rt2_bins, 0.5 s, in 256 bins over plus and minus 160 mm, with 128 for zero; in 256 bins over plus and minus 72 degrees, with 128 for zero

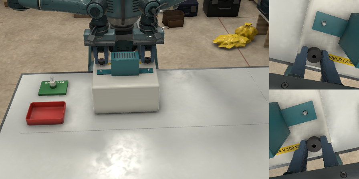R 412 -92 145, 0 0 -100, -5 -100 0, 25. L 412 83 144, 0 0 -100, 5 -100 0, 25. Base. Camera 1488 -36 790, -81 5 -59, 6 100 0

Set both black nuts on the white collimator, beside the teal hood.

0 128 128 126 128 128 128 175 128 128 126 128 128 128 162 128 128 128
